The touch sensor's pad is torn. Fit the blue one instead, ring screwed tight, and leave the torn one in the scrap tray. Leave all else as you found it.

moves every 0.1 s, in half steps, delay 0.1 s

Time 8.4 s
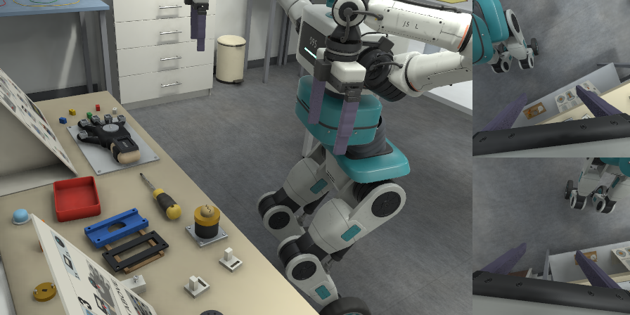C531 R473609617500600500524500403128e525553670 L555606456500600500524500403128e627548436

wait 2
L500502500502504500500
L500506500506508501500
L500510502507514504500
L499516504509520506500
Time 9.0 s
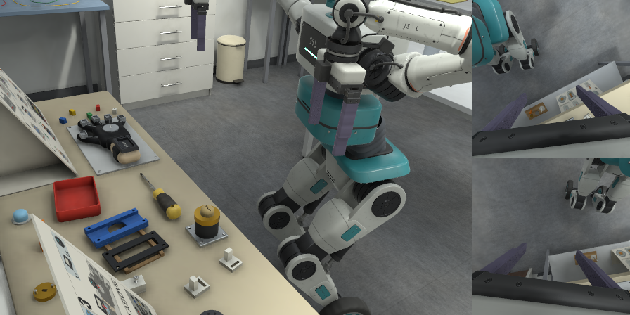C531 R473609617500600500524500403128e525553670 L555607456499600503520503402128e628552434

L496520507513526507500e497556475
L494522511515534507500e490568469
L489524516513540507500e480570467
L483526523513546509500e468570469
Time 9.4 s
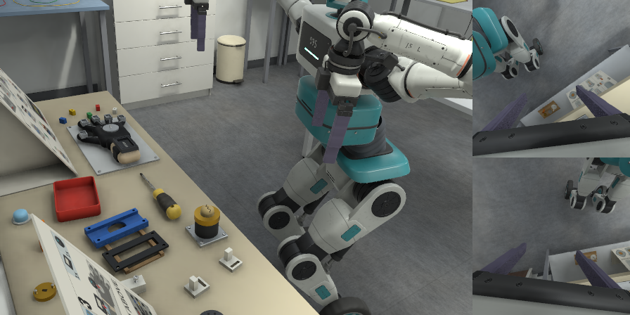C531 R473609617500600500524500403128e525553670 L554611458496599514496513401128e626566428

L479526530512554511500e457572471
L474524536510560512500e444570472
L471522541505564513500
Re500500500 L468518545502568513500e418552481
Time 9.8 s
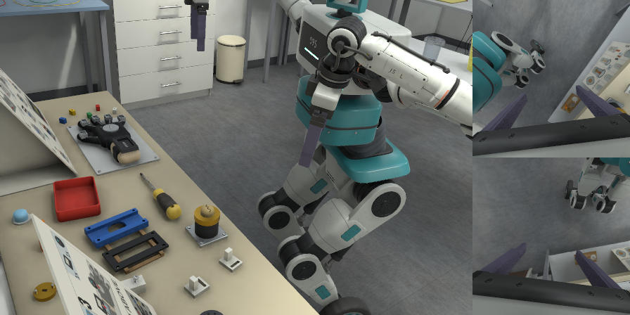C531 R473609617500600500524500403128e525553670 L549617465495597524454519413128e614581422

L470512545498572512500e408540483
L469506543493572513500e408522491
L471504541489568512500e411508498
L474500536486564509500e411494504
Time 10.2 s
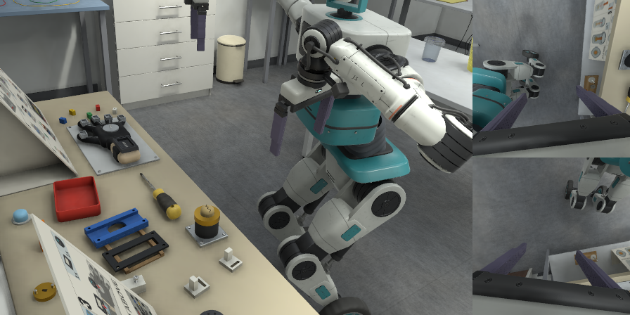C531 R473609617500600500524500403128e525553670 L542619475500598522414511451128e594587420

L477498530484560509500e419486508
Re500502500 L481498525484554507500e432480513
L484496519485546505500e442476515
L485494513485538505500e454474513
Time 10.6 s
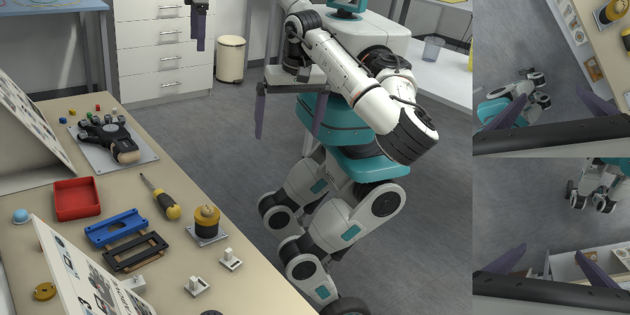C531 R473609617500600500524500403128e525553670 L537619481502600509400502493128e577583422

L490496510487528503500e463480513
L493496507491518502500e476486509
L495498503496510501500
hold
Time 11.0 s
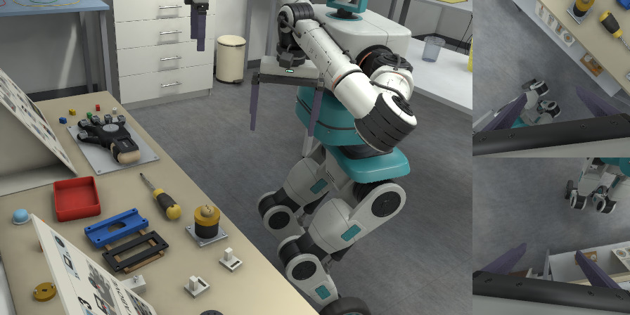C531 R473609617500600500524500403128e525553670 L535618483500600500401500512128e571579424

hold
hold
B501500501
B504500507
B509500517
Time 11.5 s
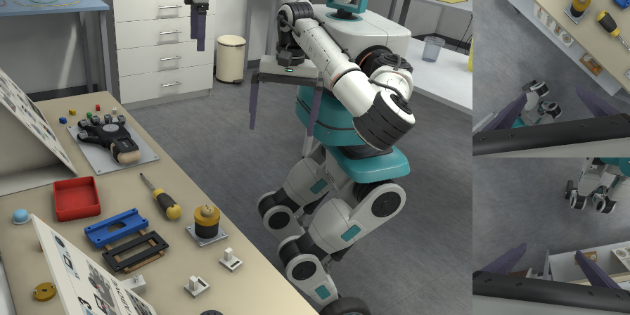C531 R473609617500600500524500403128e524553669 L535618483500600500401500512128e572579424

B516500529
R498500498 L500500498 B523501540
B529502549
R498500498 B533502557
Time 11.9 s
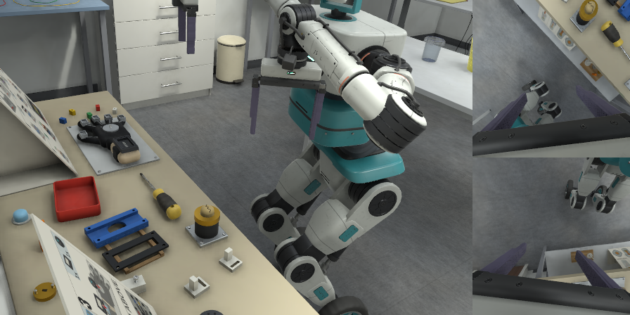C531 R460609602500600500534500406128e502553657 L535618475500600500400500502128e579579419

R498500498 B536502564
B539502570
B542503574
B543503575
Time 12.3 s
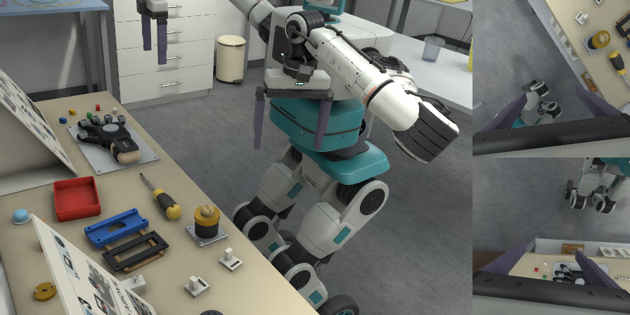C531 R438609567500600500552500415128e467553629 L538618459500600500402500482128e593579413

R500500498 B543503575
L502500500 B542503574
B540503571
R500500500 B536502565
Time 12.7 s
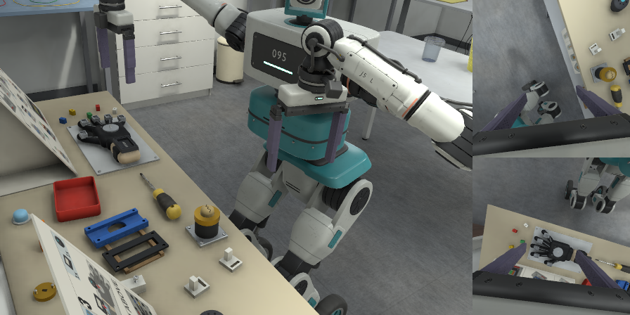C531 R422609523500600500570500429128e436553591 L545618441500600500409500459128e609579410

B532502558
B528501550
L500500500 B523501541
R500500502 B518501530
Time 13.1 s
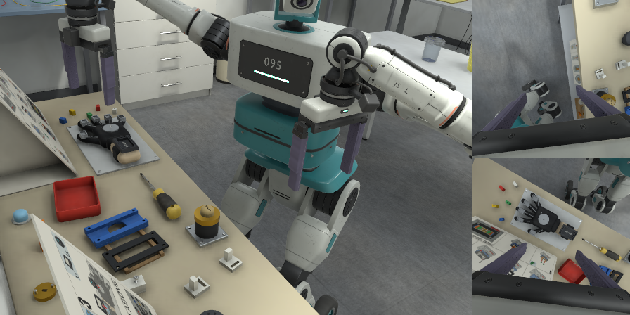C531 R418609490500600501582500442128e421553561 L553618430500600500417500444128e620579410

B511500519
R499500504 B504500508
L498500502
hold
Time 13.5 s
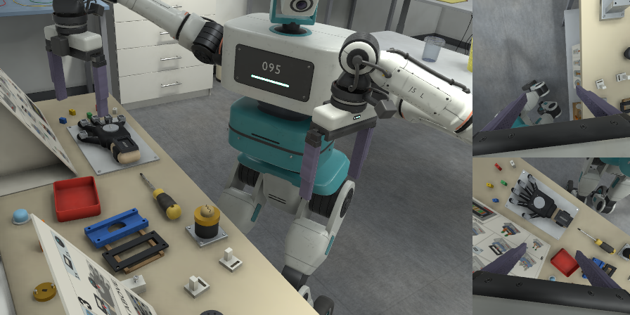C531 R417609481500600500584500446128e418553555 L555618427500600500420500440128e622580410

hold
R500500500 L500500500
hold
hold
R518510491500504500460 L476502499500526500460e479484494
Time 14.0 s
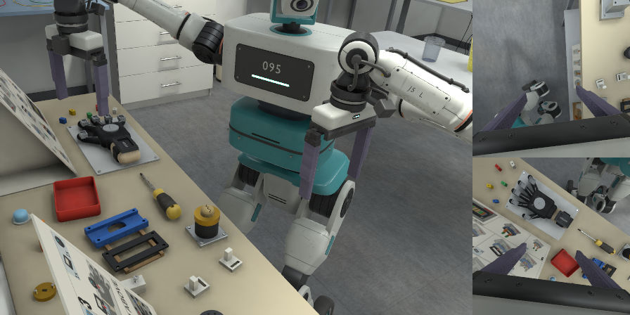C531 R417609481500600500584500446128e418553555 L555618427500600500420500440128e622580410

R541520480500510500460 L445502499500554500460e458462487
R559530469500516500460 L419502496500578500460e430458482
R575536464500518500500 L403504494500598500500e414462480
R581540462500520498460 L395506495500606502460e403474484
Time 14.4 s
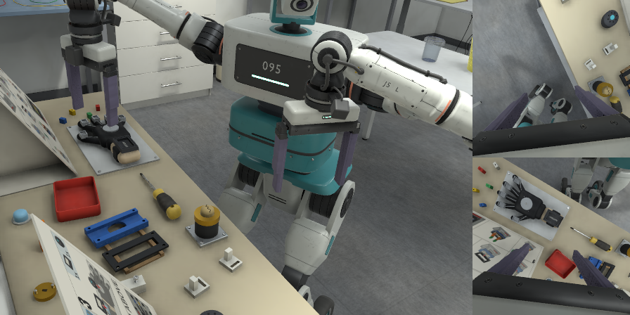C531 R430615475499600501578501437092e419550549 L538619426502600501400502494100e607571406

R579540461498520498460 L395504497499608504472e404482490
R570534465498518500471 L395504497500608502500e405486497
R561528472498514498500 L393504494500606502500e402496502
R545522479498510498500 L393510494499606504500e403510507
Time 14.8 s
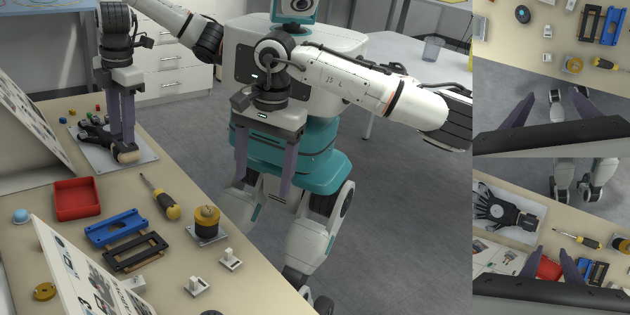C531 R446623468499600501569501427044e422546538 L515620425502600500428501570072e584568405

R532516484498508498500 L397518495501606504500e412516511
R516508491 L417530497500594502500
L441540498500578502500
R500500500500500500500 L467542499500560502500
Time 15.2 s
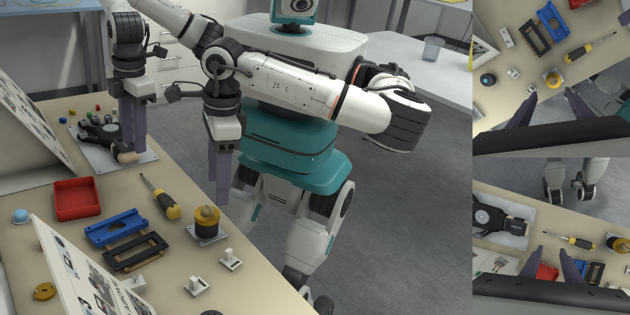C531 R450625465500600500566500425044e423545534 L497626424502600500492500600072e567573407

L488538500499542504500
L498522500499522504500
hold
L500500500500500500500
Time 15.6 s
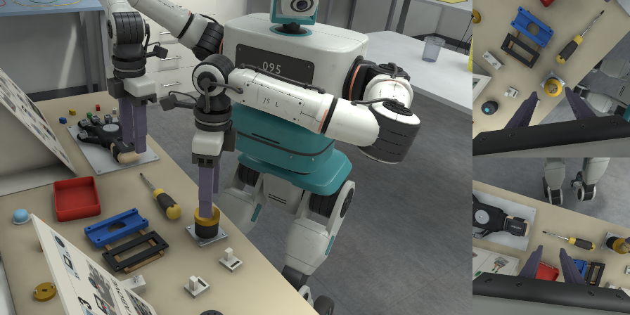C531 R450625465500600500566500425044e423545534 L495631424500600499512501599072e567576407

hold
L500502502500500500494
L499510506
L496520509
L496526507
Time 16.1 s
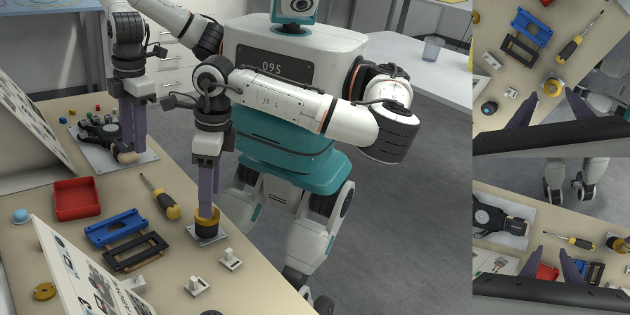C531 R450625465500600500566500425044e423545534 L495633425500600499512501599066e566577407

L499530504
L502530500
L500526498
L500520500e502506498
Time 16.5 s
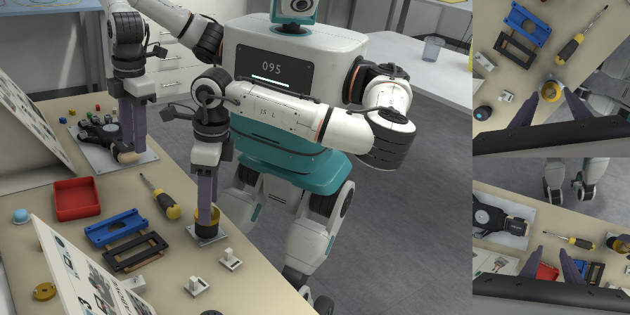C531 R450625465500600500566500425044e423545534 L495639426500600499512501599066e567581407

L500512500e504498499
R500500500 L500506500
hold
hold
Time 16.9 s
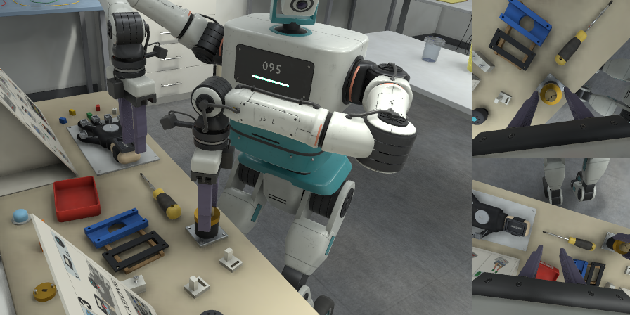C531 R450625465500600500566500425044e423545534 L495642426500600499512501599066e567581406

hold
L500500500500500500480
hold
hold
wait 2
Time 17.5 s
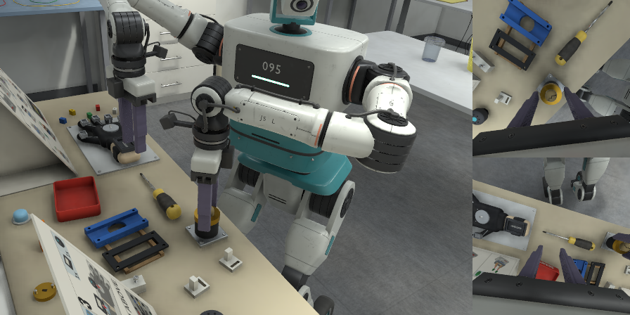C531 R450625465500600500566500425044e423545534 L495642426500600499512501599054e567581406

L500500500
L500500500502496500500
L500500500502470500500
L500500500500440500490
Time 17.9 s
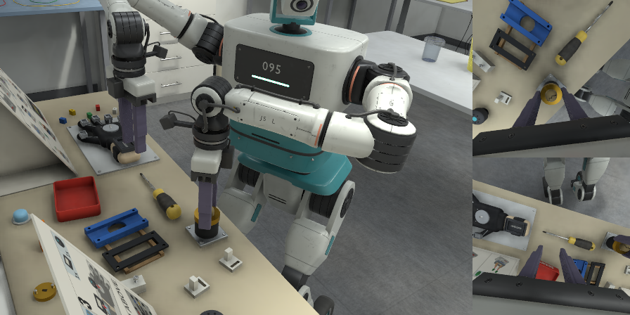C531 R450625465500600500566500425044e423545534 L495642426500600499508500600053e567581406

L500500500500414500500
L500500500500398500500e500496500
L500500500500392500500
L500500500500390500500
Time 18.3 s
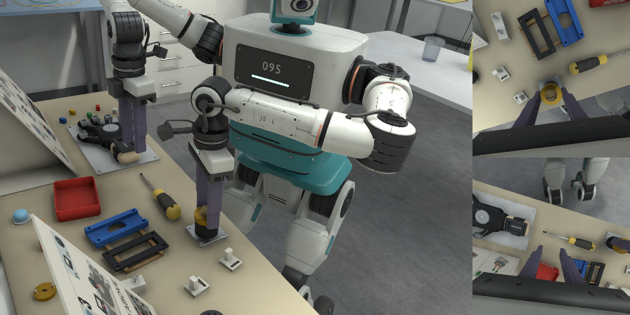C531 R450625465500600500566500425044e423545534 L495641426500600500443501582053e567580406

L500500498500390500500e502490500
L500500498500392500500
L500500498500392500500
L500500498500390500500
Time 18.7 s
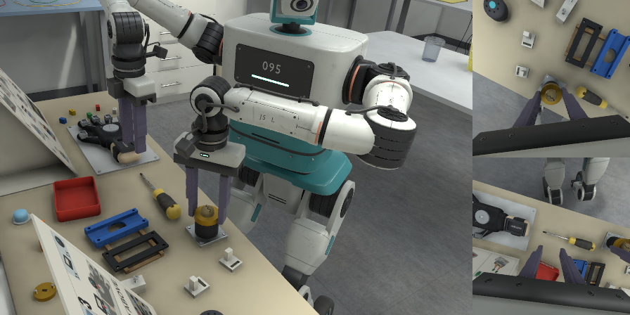C531 R450625466500600500566500425044e423545534 L495641426501600500401501512053e567579407

L500500498500390500500e504496499
L500500498500390500500
L502500498500390500500e506488499
L502500498500392500500
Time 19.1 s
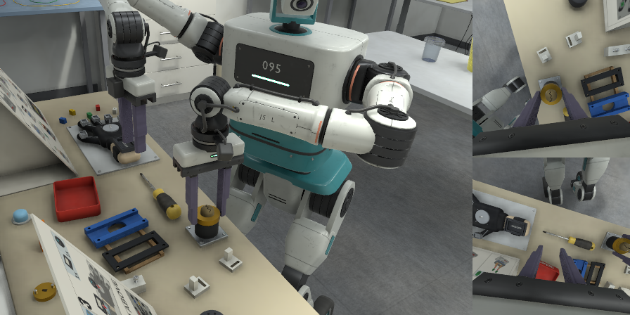C531 R450625465500600500566500425044e423545534 L494641426500600501425501434053e567578407

L502500498500392500500
L502500498500390500500
L502500498500390500500
L502500500500392500500e502490500
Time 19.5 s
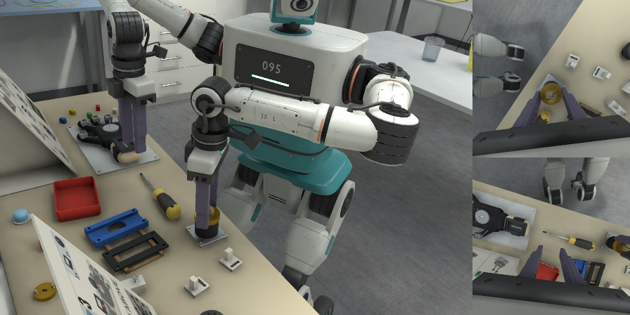C531 R450625465500600500566500425044e423545534 L494641426499600501500501400053e568577407

L502500500500392498500
L502500500500390498500
L502500500500390500500e500488502
L502500500500392500500
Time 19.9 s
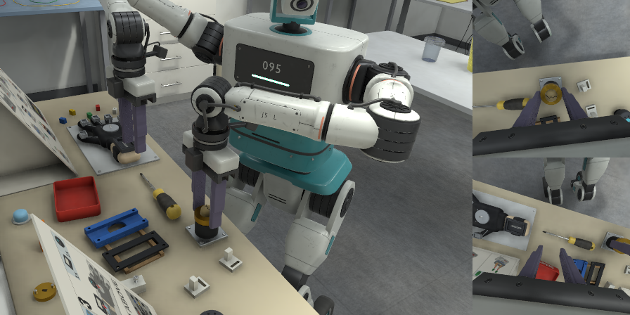C531 R450625465500600500566500425044e423545534 L494641426499600500574500433053e568575407

L502500500500392500500
L502500500500390500500e500488502
L502500502500390500500
L502500502502392500500
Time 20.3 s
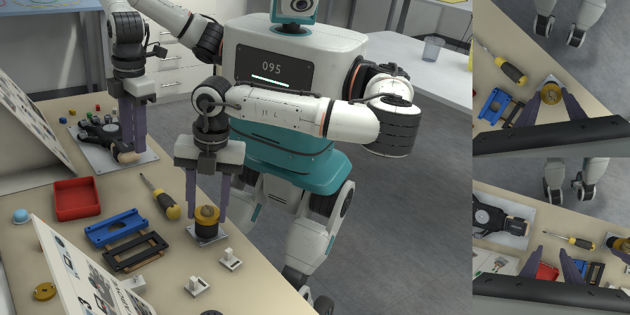C531 R450625465500600500566500425044e423545534 L495641426500600499599500511053e568573407

L500500502502392500500e500490502
L500500502500396500500
L500500500500426500500
L500500500500458500500
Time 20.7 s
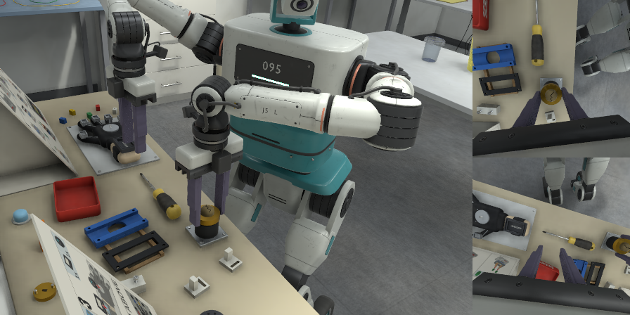C531 R450625465500600500566500425044e423545534 L495641426500600499563500578053e567571408

L500500500500472500500
L500500502500476500500e499474506
L499502506502476500500e495418524
L499502506502476500500e485370552
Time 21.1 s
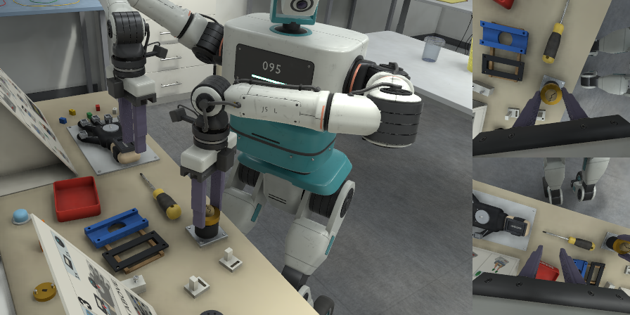C531 R450625465500600500566500425044e423545534 L495641426500600499544500590053e567562410

L500500502500474500500e478378565
L500500502500474498500e475408564
L502500502500464498500e462410584
L502502502500446498500e446404615
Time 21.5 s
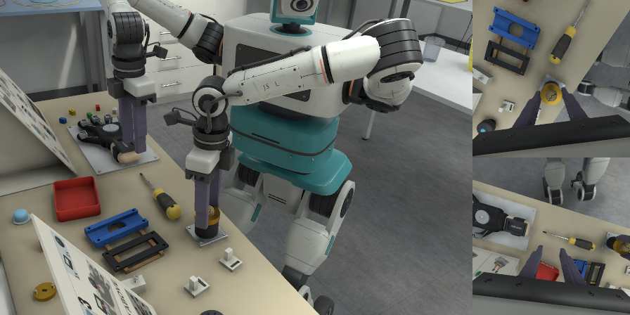C531 R450625465500600501566500425044e423545534 L495641426500600500524500597053e561539425

L500500500498442500500e443428617
L500500498498466500500
L500498498496490499500e487488526
hold
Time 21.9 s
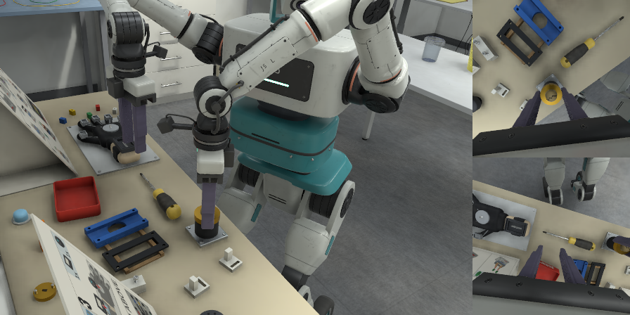C531 R450625466500600500566500425044e423545534 L495641426500600501492499600053e554530440

hold
L500500498498500500510
hold
hold
hold
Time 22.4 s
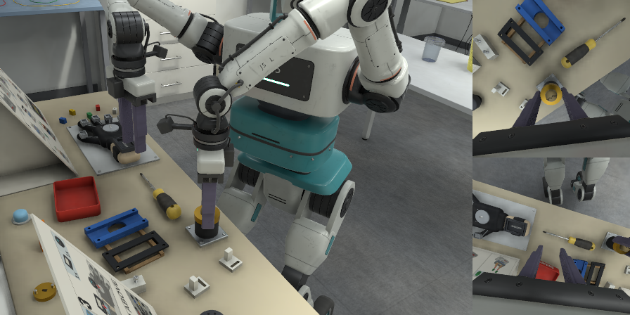C531 R450625465500600500566500425044e423545534 L495641426500600501492499600053e554530440

hold
hold
L500500500498510500500
L500500502500536500500e517514469
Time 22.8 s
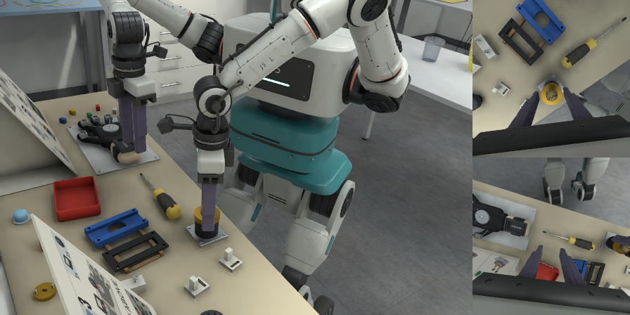C531 R450625465500600500566500425044e423545534 L495641426500600500493500600063e554529440

L500500502502566500500e534534434
L500500500500590500500e538548422
L500500500500602500500e533552431
L500500500500606500500
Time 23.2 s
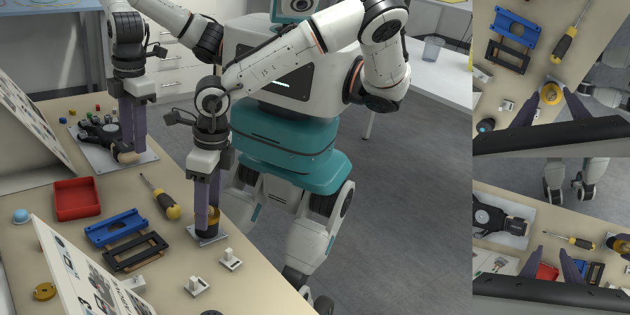C531 R450625465500600500566500425044e423545534 L495641426500600500547500588063e561539425

L500500498500608500500
L500500500500608500500e512528474
L500502500500608500500
L500502502500610500500e506528479
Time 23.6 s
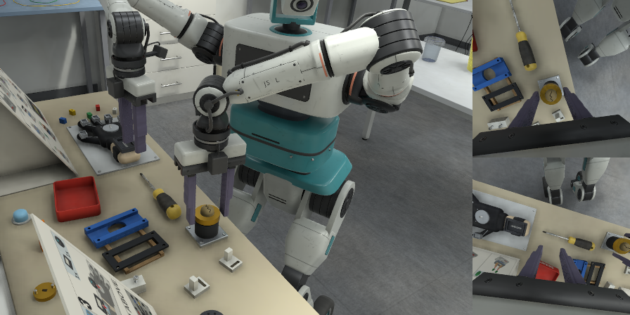C531 R450625465500600500566500425044e423545534 L495641426499600500597501524063e565546419

L500500502500610500500
L500500500500608500500e505524485
L500500500500608500500
L500500500500608500500
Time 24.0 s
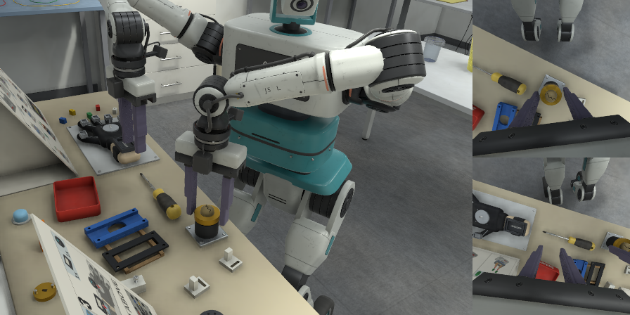C531 R450625465500600500566500425044e423545534 L495641426499600500583501444063e566552415

L500500500500608500500e500522488
L500500500498608500500
L500500500498610500500e500520492
L500502500500610500500
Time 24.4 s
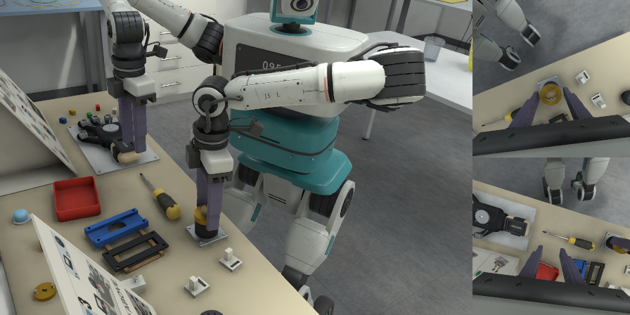C531 R450625465500600500566500425044e423545534 L495641426500600500513500401063e567557412

L500500500500608500500e502520492
L500500500500608500500
L500500500500608500500e499516494
L500500500500608500500
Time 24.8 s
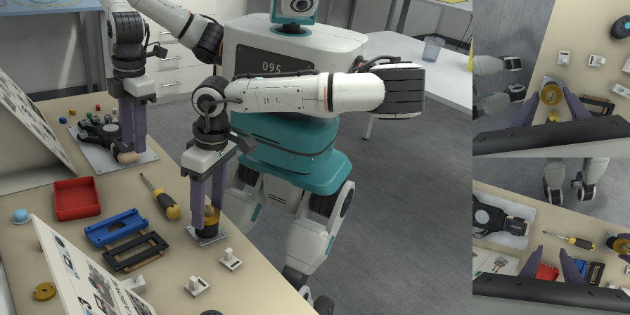C531 R450625465500600500566500425044e423545534 L495641426500600501435501424063e567561410

L500500500500610500500
L500500500500610500500e499516496
L500500500500608502500
L500500500500608500500e498510498
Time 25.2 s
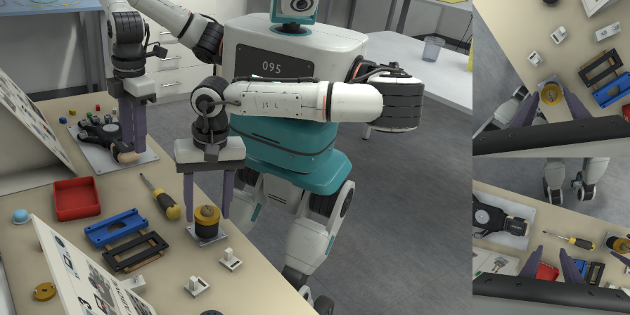C531 R450625465500600500566500425044e423545534 L495641426500600501400500498063e568565409

L500500500500608500500
L500500502500610500500
L500500500500610500500e503512496
L500500500500608502500
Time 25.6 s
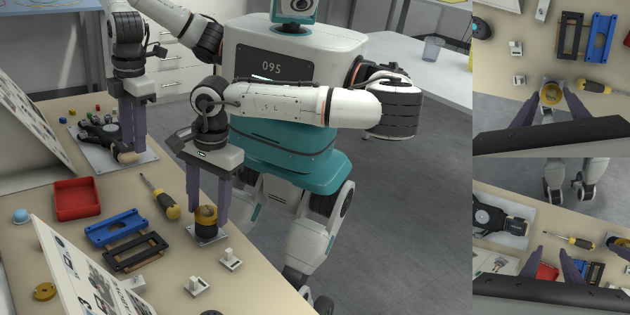C531 R450625465500600500566500425044e423545534 L495641426501600500432500573063e567568408

L500500500500604502500e500508498
L500502500500596500500
L498500500500576500500
L498500500500540500500
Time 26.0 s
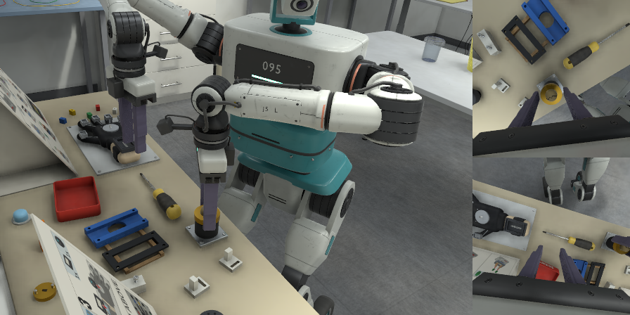C531 R450625465500600500566500425044e423545534 L495641426500600500501500600063e567571408

hold
hold
L502500500500500500483
hold
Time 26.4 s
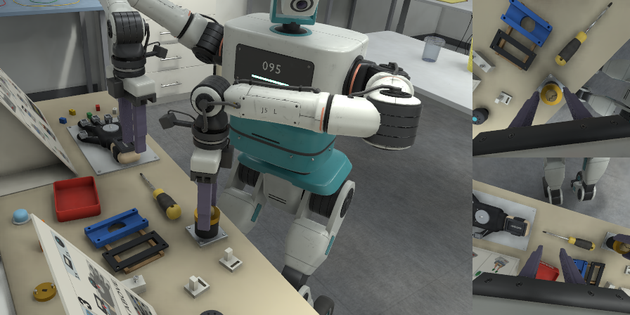C531 R450625465500600500566500425044e423545534 L495641426500600500512500599063e567571408

L500500500
hold
L500500500500498500500
L500500500500478500500
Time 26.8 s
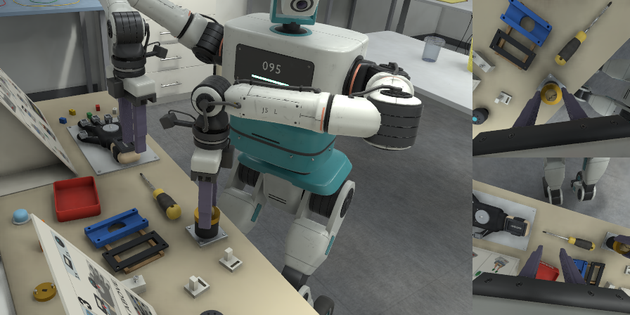C531 R450625465500600500566500425044e423545534 L495641426500600500511500599053e568571407

L500500500500448500490e500490502
L500500500500420500500
L500500500500402500500e499484504
L500500500500394500500
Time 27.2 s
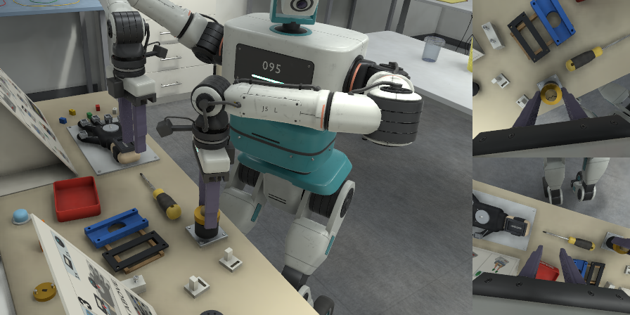C531 R450625465500600500566500425044e423545534 L495641426500600500457500590053e567568408

L500500500500392500500
L500500498500392500500e499486504
L500500498500390500500
L500500498500390500500e501484504
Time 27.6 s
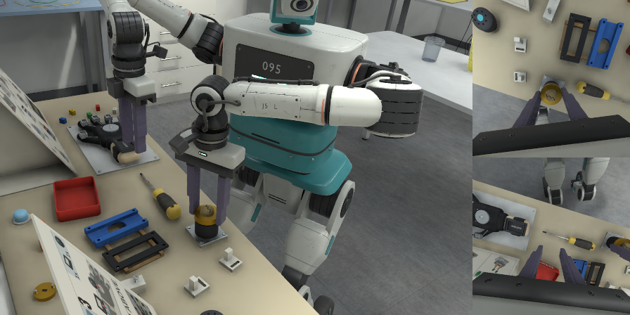C531 R450625466500600500566500425044e423545534 L495641426500600500404500528053e567566409

L500500498500390500500
L500500498500390500500
L500500498500392500500e501484504
L502500498500392500500
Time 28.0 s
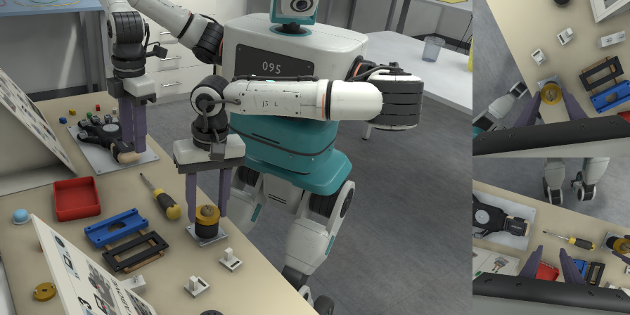C531 R450625465500600500566500425044e423545534 L494641426500600501415500447053e567563410

L502500498500390500500e498478508
L502500498500390500500
L502500498500392500500e498478510
L502500498500392498500
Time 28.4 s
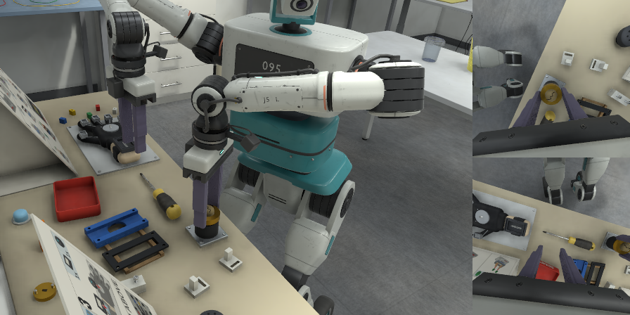C531 R450625465500600500566500425044e423545534 L494641426499600500483500401053e567558412

L502500498500390498500e496478509
L502500498500390500500
L502500500500392500500e495476513
L502500500500392500500
